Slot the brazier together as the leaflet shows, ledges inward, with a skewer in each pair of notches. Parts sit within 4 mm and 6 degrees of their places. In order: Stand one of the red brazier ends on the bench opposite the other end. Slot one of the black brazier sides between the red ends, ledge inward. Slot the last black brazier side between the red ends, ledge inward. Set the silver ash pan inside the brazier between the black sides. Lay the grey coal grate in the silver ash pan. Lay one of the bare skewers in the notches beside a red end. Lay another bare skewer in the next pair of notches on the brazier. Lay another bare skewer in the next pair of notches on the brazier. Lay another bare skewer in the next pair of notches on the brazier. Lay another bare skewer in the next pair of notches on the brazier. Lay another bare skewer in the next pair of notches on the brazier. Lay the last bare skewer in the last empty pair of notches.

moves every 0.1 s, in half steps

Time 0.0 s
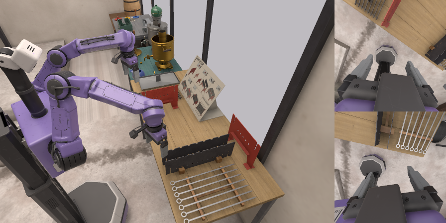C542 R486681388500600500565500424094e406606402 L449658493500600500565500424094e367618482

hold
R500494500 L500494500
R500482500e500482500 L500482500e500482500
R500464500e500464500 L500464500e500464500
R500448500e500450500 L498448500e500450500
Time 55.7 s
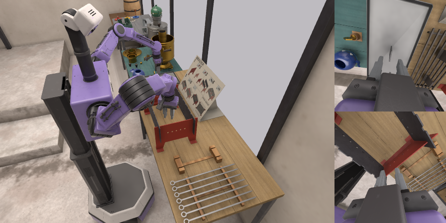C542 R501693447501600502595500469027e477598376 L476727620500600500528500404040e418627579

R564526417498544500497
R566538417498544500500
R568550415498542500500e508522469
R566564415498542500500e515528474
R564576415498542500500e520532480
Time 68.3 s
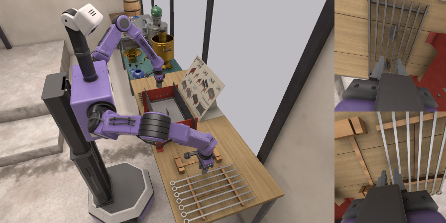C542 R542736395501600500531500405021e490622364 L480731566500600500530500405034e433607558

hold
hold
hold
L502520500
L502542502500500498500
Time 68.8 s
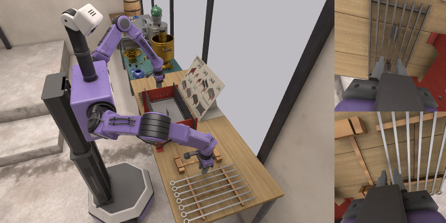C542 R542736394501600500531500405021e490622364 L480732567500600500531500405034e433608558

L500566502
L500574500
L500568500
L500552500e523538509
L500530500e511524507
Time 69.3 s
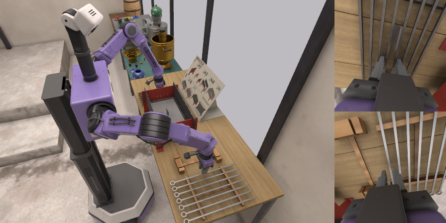C542 R542736395501600500531500405021e490622364 L480747567500600500530500405034e441618560

hold
hold
L500498500500500500466
hold
L500500500
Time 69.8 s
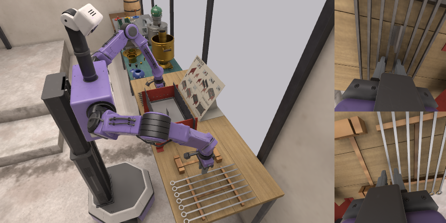C542 R542736394501600500531500405021e490622364 L480749567500600500530500405030e442619560

hold
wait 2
L500476500
L500448500
L502420498
L503398494500502498500
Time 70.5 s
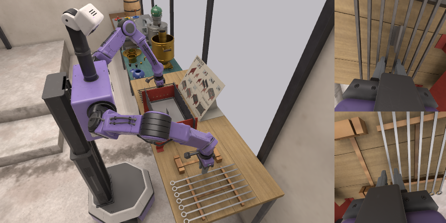C542 R542736395501600500531499405021e490622364 L480740567500600500531500405030e438614559

L503382490500504498500
L507370491502506498500
L507366491502506500500e429438484
L509364489500508500500e427444484
L510362487e430452482
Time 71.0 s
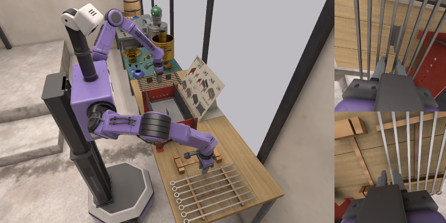C542 R542736395501600500531499405021e490622364 L482711565500600500526500403030e423599556

L512366481500508498500
L520384470502518498500
L529410457502530498500
L537440444500538498500
L541464438500540498500
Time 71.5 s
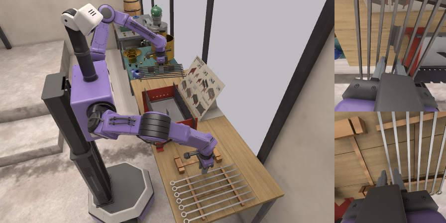C542 R542736395501600500531499405021e490622364 L488690556500600500506500400030e415592551

L538480432500542500500
L537486428500544500500
L531490423498544500500e529510497
L527492423498544498500
L525494420500542498500
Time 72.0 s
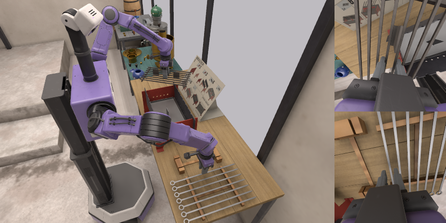C542 R542736395501600500531499405021e490622364 L496689539500600500469500405030e422594549

L524492416500542498500
L519492420500544500500
L514492427500544500500
L508494430500544500500
L504494428498542500500
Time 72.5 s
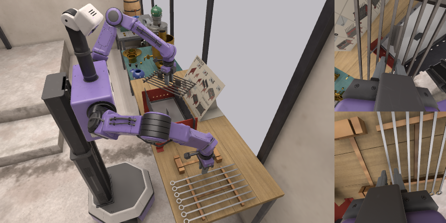C542 R542736395501600500531499405021e490622364 L500689521500600500437500422030e428595545

L501494422498542500500
L500492415498542500500e524508485
L496492413500544498500
L492494414500544498500
L488494416500542500500
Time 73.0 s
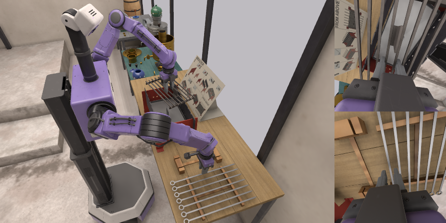C542 R542736395501600500531499405021e490622364 L499689501501600500413501450030e434596540

L483498418500540500500
L486510430500534500500
L490520448498528500500
L493518473
L497506492498506500500
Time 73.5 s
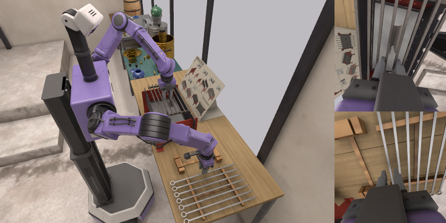C542 R542736394501600500531500405021e490622364 L497693488500600499404500471030e439598535

L498496502500500500500
hold
hold
L498494498
hold
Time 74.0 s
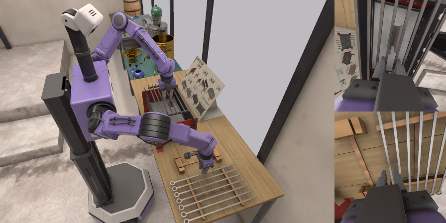C542 R542736394501600500531500405021e490622364 L497693489500600500404500471030e439598535

hold
L496494500
hold
hold
hold
L498502500500500498500
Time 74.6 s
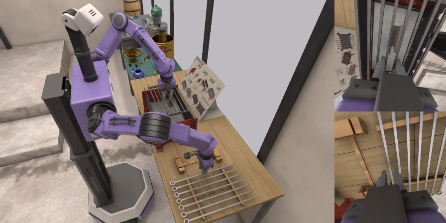C542 R542736395501600500531500405021e490622364 L497693489500600499404500471030e439598535

L498514502
L496534502
L498552502e527522497
L498568500
L498578500
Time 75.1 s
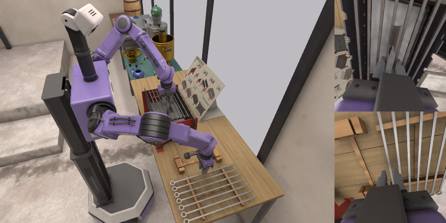C542 R542736395501600500531500405021e490622364 L497706489501600500404501471030e444601534

L498580500
L498578500
L498572500
L498564502
L498546500
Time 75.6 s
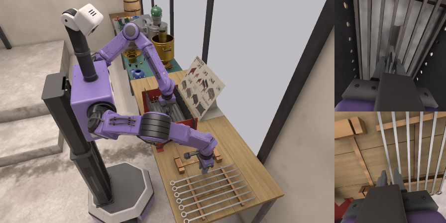C542 R542736395501600500531500405021e490622364 L497725489501600499404500471030e452609530

L498530500
L498512500
R498498500
hold
hold
L498500500500500498510
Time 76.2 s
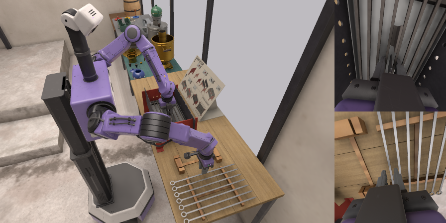C542 R542736395501600500531500405021e490622364 L497728489500600500404500471030e454612528

L498500500500500498505
hold
hold
hold
hold
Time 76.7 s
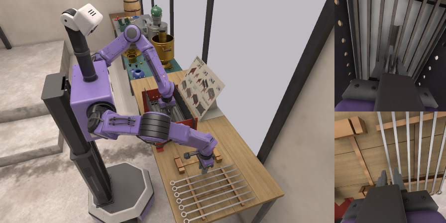C542 R542736395501600500531500405021e490622364 L497728489501600500404501471035e454611528

hold
L500500500
L500500502
L502500502
hold
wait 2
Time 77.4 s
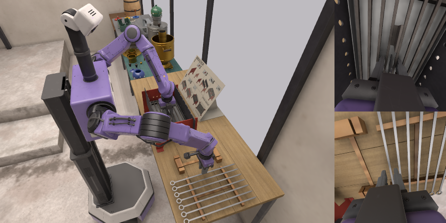C542 R542736395501600500531500405021e490622364 L497728489501600500404501471035e454612528

L498474500e490492513
L498450500
L498430504
L497426508
L496426518
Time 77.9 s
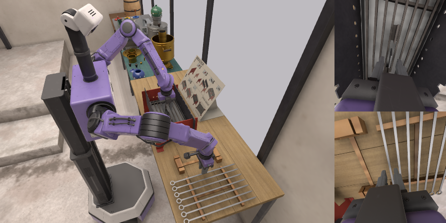C542 R542736395501600500531500405021e490622364 L496715490502600500404501471035e449606532

L493428529
L486434555
L478440582
L472448603
L467454613e422492582
